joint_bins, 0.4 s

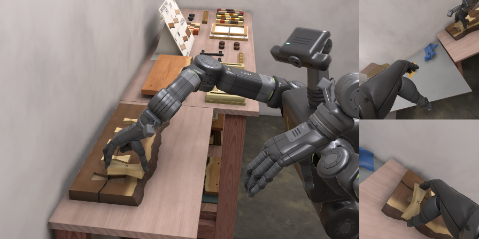R joints 120 -1 -95 67 -108 86 -99, 625 68 84, -1 0 -100, 98 -22 -1, 94, tips 16 -7 124, 24 102 125, 6 102 125, -10 43 56, -22 42 51. L joints 58 113 5 105 115 -97 16, 308 447 290, 0 0 -100, -100 0 0, 96, tips 15 12 123, 21 -106 124, 4 -106 125, -13 -107 122, -28 -104 102. Torso joints 145. Base. Camera 548 1131 779, -6 -89 -46, -100 5 3

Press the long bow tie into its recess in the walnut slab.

118 120 125 89 127 109 96 212 128 128 128 128 128 128 128 128 128 128 128 128 128 128 128 128 128 128 128 128 128 128 255 128 128 128 128 128 128 128 128 128 128 128 128 128 128 128 128 128 128 128
